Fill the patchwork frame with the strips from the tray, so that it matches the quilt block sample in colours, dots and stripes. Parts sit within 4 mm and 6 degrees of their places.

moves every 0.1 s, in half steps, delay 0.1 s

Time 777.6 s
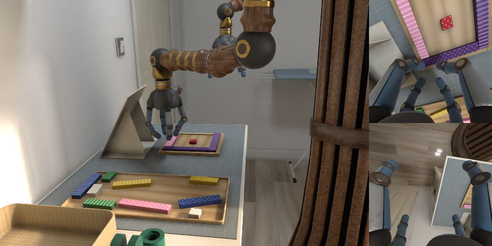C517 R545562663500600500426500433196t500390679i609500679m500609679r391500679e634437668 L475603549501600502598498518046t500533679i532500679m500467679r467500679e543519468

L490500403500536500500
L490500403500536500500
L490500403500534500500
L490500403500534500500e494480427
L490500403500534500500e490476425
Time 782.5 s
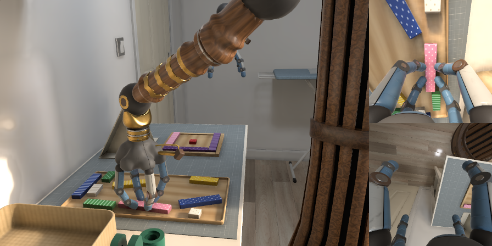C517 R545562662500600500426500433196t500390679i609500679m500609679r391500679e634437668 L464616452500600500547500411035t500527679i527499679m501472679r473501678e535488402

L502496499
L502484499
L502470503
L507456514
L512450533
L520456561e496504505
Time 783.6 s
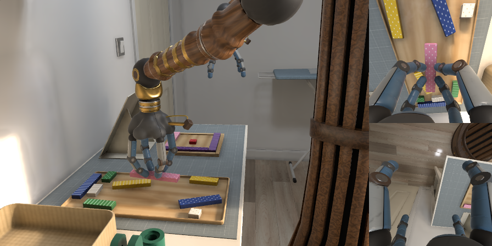C517 R545562662500600500426500433196t500390679i609500679m500609679r391500679e634437668 L472603479500600499548499412034t500526678i527499678m501473678r473502678e536494408

L530500598
L530498598502498499500e487540559
L531498600502498499500e486538562
L530500598500498500500e491538566
L530500598500498500500e493538572
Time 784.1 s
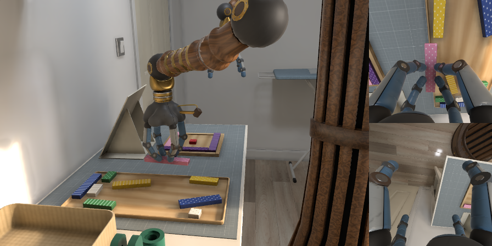C517 R545562662500600500426500433196t500390679i609500679m500609679r391500679e634437668 L480603507500600500550500413034t500526678i527499678m501473678r473502678e534504424

L530498598500496500500e497538574
L531498597e500536579
L530498595e503534583
L530498598500498500500e505532586
L530498598
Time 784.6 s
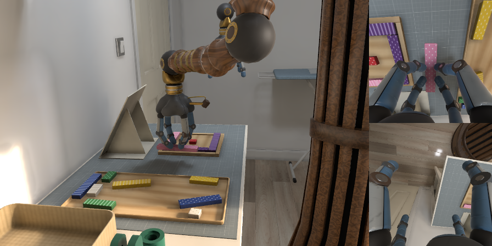C517 R545562663500600500426500433196t500390679i609500679m500609679r391500679e634437668 L487603531500600499551499414034t500526678i527499678m501473678r473502678e534512441

L529498596500498500500
L529500596
L530498598501498502500
L529498596501498502500
L530498595500498500500
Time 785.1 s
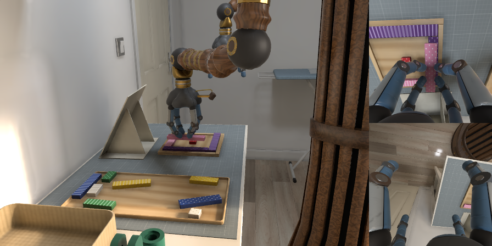C517 R545562663500600500426500433196t500390679i609500679m500609679r391500679e634437668 L495603562501600499553499415034t500526678i527499678m501473678r473502678e539519471

L530498595500498500500
L529500596501498502500
L528504595501498502500
L524510583501498502500
L519514564501498502500
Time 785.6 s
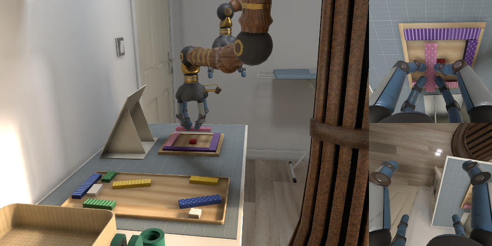C517 R545562663500600500426500433196t500390679i609500679m500609679r391500679e634437668 L503604589501600499555498416034t500526678i527499678m501473678r473502678e547518498

L512520540
L506520520
L503510505
L502500499
hold
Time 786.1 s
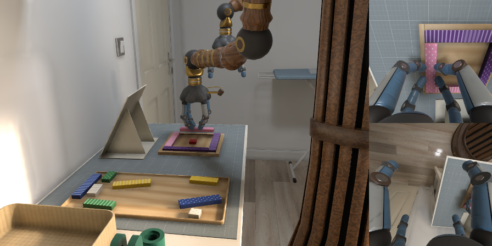C517 R545562663500600500426500433196t500390679i609500679m500609679r391500679e634437668 L505609597501600499556498417034t500526678i527499678m501473678r473502678e549517505

hold
hold
hold
L498500497
hold
L499498496
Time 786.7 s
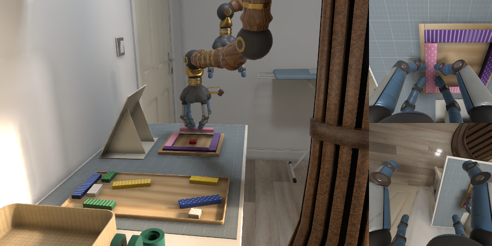C517 R545562663500600500426500433196t500390679i609500679m500609679r391500679e634437668 L505609597501600499556499417034t500526678i527499678m501473678r473502678e549517505

hold
hold
hold
L498502497499498498500
L495506496498498497500
L497508495
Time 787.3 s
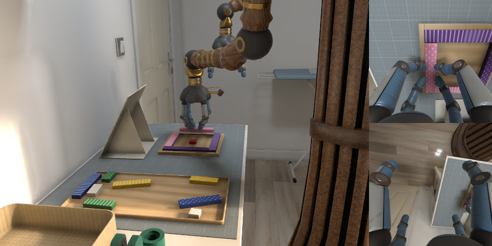C517 R545562663500600500426500433196t500390679i609500679m500609679r391500679e634437668 L505609597501600498556498417034t500526678i527499678m501473678r473502678e549517506

L499510496
L501510497e507496517
L501508497
L502508499
L501506497
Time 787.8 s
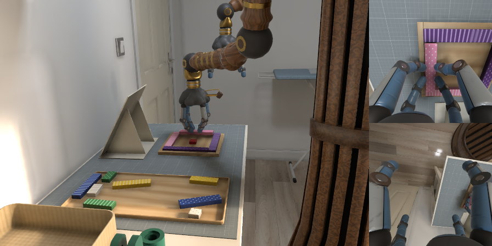C517 R545562663500600500426500433196t500390679i609500679m500609679r391500679e634437668 L505612597502600498556497417034t500526678i527499678m501473678r473502678e549516508

L500506500
L500506500
L503506501
L503504501
hold
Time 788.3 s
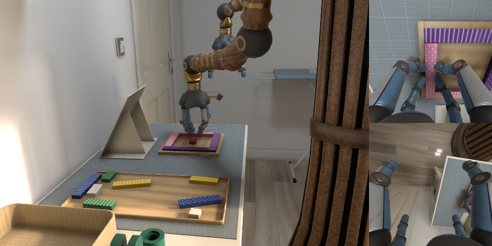C517 R545562663500600500426500433196t500390679i609500679m500609679r391500679e634437668 L505615597502600498556497417033t500526678i527499678m501473678r473502678e550516509

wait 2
Lt500500499i498501499m499501499r502498499
Lt500503500i503501500m499497500r497498500
Lt500506500i506501500m499494500r495498500
L501500497t500506501i507501501m499494501r494498501
Lr495498501
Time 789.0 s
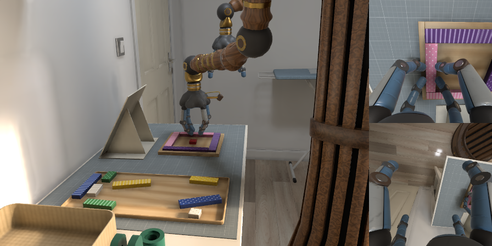C517 R545562663500600500426500433196t500390679i609500679m500609679r391500679e634437668 L505615598502600498556497417041t500531678i530500678m500470678r470501678e550516509

Li502500500r498499500
hold
hold
L501484497t500499500m500501500r501500500
L498468494
L493458478500506500500
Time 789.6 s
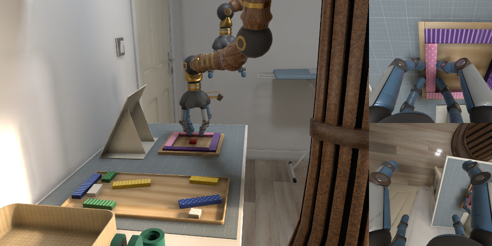C517 R545562663500600500426500433196t500390679i609500679m500609679r391500679e634437668 L505613598502600498556497417045t500533679i533500679m500468679r467500678e549516508

L485456457500514500500
L473462431502522499500
L462474412501528497500
L457486404501532497500
L455494405500532500500
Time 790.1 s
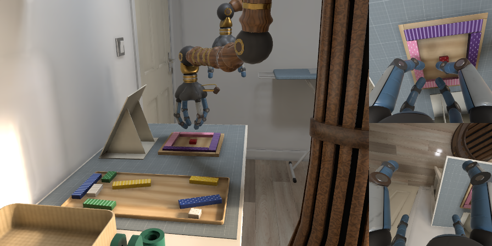C517 R545562663500600500426500433196t500390679i609500679m500609679r391500679e634437668 L499603582502600498540498408044t500532679i533500679m500468679r468500678e544519488

L452500404500532500500
L451500405501534497500
L447500408502534499500e479496440
L445500411500532500500e478494442
L442500414500532500500
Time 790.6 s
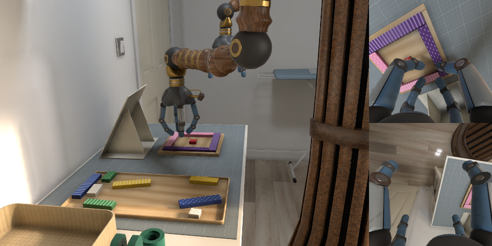C517 R545562663500600500426500433196t500390679i609500679m500609679r391500679e634437668 L485603557501600499508499400044t500532679i533500679m500468679r468500678e538519467

L439500413500534500500
L439500416500534500500
L435500418500534500500e481492465
L432498420501534502500
L430498424501532502500
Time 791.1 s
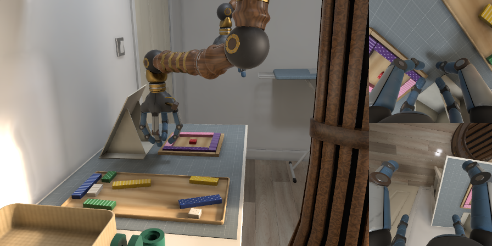C517 R545562663500600500426500433196t500390679i609500679m500609679r391500679e634437668 L468603534501600499476499403044t500532679i533500679m500468679r468500678e533516455

L429500427500532500500
L428500428500534500500e468488481
L424498430501534502500e456484474
L422498434501532502500
L420498435501532502500
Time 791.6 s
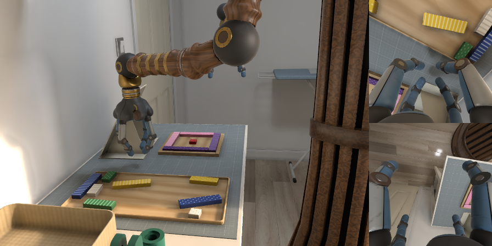C517 R545562663500600500426500433196t500390679i609500679m500609679r391500679e634437668 L449603516501600499449500414044t500532679i533500679m500468679r468500678e526513450

L419498437501532502500
L418500439502532503500
L419504444502532503500
L427510453501528502500
L442516464501522502500
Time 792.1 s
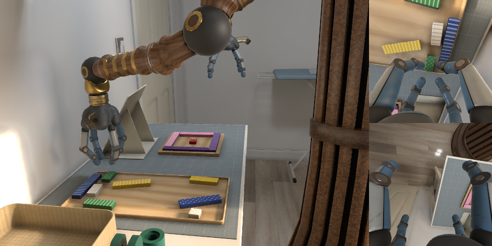C517 R545562662500600500426500433196t500390679i609500679m500609679r391500679e634437668 L424604498501600499423500436044t500532679i533500679m500468679r468500678e504503441

L463520477501514502500
L481518486499506503500
L496510493
hold
L504498499501500502500
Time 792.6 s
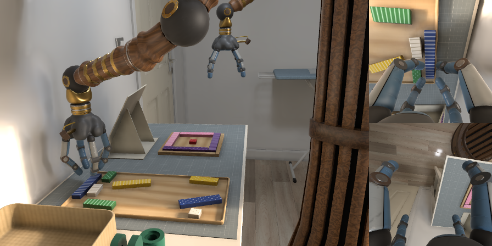C517 R545562662500600500426500433196t500390679i609500679m500609679r391500679e634437668 L416609494501600499417500444044t500532679i533500679m500468679r468500678e499501442

L503498501
hold
hold
hold
L503498501
hold
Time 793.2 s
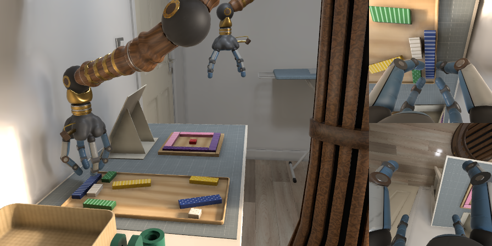C517 R545562662500600500426500433196t500390679i609500679m500609679r391500679e634437668 L416609494500600500417500444044t500532679i533500679m500468679r468500678e499501442

hold
L504498499
hold
hold
L503512501
L504526502
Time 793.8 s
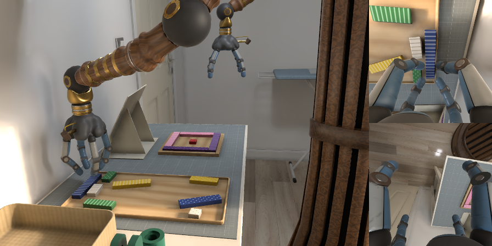C517 R545562662500600500426500433196t500390679i609500679m500609679r391500679e634437668 L416610494500600500417500444044t500532679i533500679m500468679r468500678e499501442

L506530501e497506521
L504524499
L504516499
L502508499
L502502499m500499500
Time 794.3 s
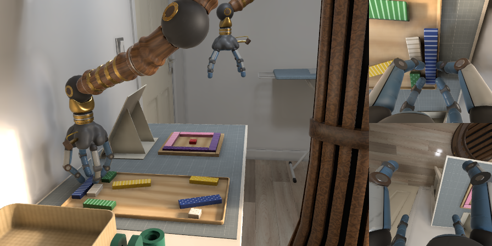C517 R545562662500600500426500433196t500390679i609500679m500609679r391500679e634437668 L417616494500600500417500444043t500532679i533500678m500469679r468500678e498502445

hold
hold
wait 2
Lt500495500i495500500m500504500r504500500
Li491500500
Lt500495500i496500500m500505500r504500500
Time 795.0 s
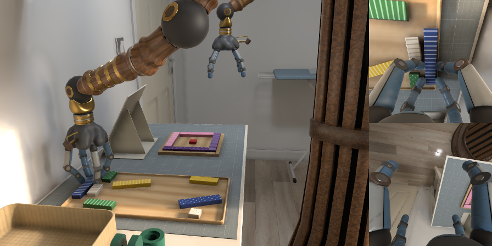C517 R545562662500600500426500433196t500390679i609500679m500609679r391500679e634437668 L417616494500600500417500444039t500529679i529500679m500470679r470500679e498502445

Lt500499500i495500500m500505500r504500500
Li501501500m500505500r504500501
Lt500498499i499501499m500501499r500500499
Lt500495498i495500497m500505497r504500497
hold
hold
Lr504499499
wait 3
L503494501
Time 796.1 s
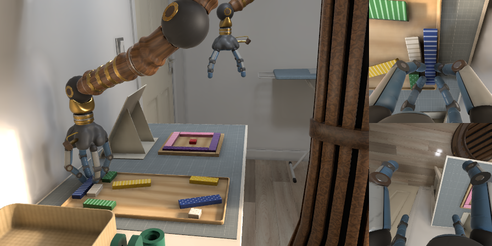C517 R545562662500600500426500433196t500390679i609500679m500609679r391500679e634437668 L417616494500600500417500444034t500526679i527498678m501473679r473501678e498502445

L503482501
L504468499
L518454505
L537448516
L564456531e548518489
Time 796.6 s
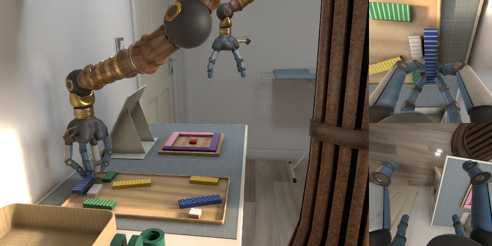C517 R545562662500600500426500433196t500390679i609500679m500609679r391500679e634437668 L419608495500600500417500444033t500526679i527498678m502473678r473502678e503502441

L584470542500500500500e558526500
L591484552e555524506
L591492557e547520512
L590498562
L587500565
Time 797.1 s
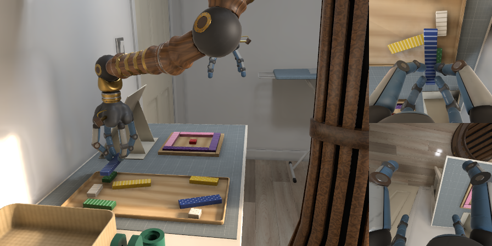C517 R545562662500600500426500433196t500390679i609500679m500609679r391500679e634437668 L441603509499600500417499444033t500526679i527498678m502473678r473502678e519509441

L585500566
L583498567
L583498570
L580500572
L577500571500500500500
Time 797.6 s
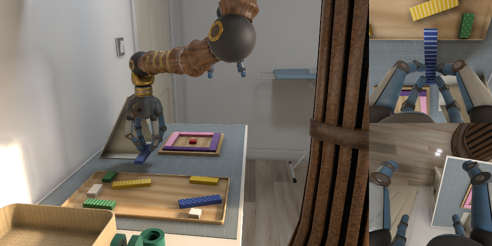C517 R545562662500600500426500433196t500390679i609500679m500609679r391500679e634437668 L464603528499600500417499444033t500526679i527498678m502473678r473502678e526512446

L578498573
L575498572
L575500575
L575500575
L576498574
